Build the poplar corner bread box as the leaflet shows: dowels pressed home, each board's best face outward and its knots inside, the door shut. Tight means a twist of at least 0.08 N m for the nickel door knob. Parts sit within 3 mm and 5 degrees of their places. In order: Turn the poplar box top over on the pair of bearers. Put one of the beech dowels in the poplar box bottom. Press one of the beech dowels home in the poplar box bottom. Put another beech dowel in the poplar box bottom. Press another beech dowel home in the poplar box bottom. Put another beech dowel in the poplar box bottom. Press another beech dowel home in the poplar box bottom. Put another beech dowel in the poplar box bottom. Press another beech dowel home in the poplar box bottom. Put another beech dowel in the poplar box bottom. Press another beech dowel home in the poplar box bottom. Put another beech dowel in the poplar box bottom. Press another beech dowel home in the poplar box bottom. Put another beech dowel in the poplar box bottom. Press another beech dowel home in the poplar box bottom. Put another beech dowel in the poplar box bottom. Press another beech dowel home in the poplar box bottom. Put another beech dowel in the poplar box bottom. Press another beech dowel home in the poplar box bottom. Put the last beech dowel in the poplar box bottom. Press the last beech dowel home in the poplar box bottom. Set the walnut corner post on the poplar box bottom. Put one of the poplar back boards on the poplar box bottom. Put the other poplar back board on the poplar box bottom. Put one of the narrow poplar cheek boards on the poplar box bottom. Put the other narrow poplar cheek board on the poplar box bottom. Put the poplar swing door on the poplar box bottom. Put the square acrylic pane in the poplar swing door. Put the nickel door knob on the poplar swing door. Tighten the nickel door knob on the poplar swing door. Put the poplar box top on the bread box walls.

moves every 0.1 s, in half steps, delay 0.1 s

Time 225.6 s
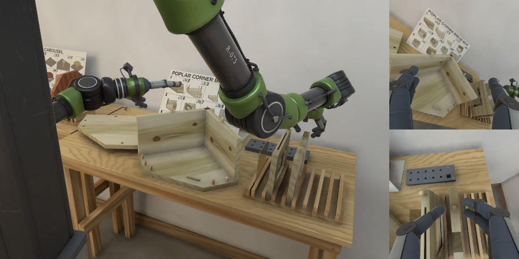C525 R599617504522587545590499457034t500474645i512525647m488525647e535565416 L474585501554538576579446471126t500575645i512426647m488426647e379584395

R497556499
R497552499
R497540499
R497524497
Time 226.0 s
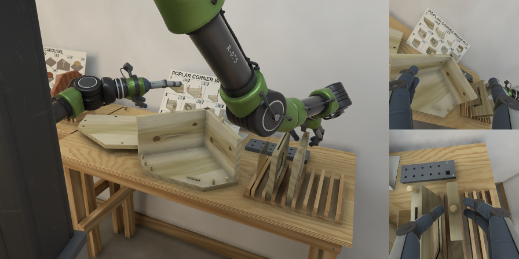C525 R599625504522587545590499457034t500474645i512525647m488525647e536564417 L474585501554538576579446471126t500575645i512426647m488426647e379584395

hold
hold
Rt500503500i500496500m500496500
R497498499t500504500i500495500m500495500
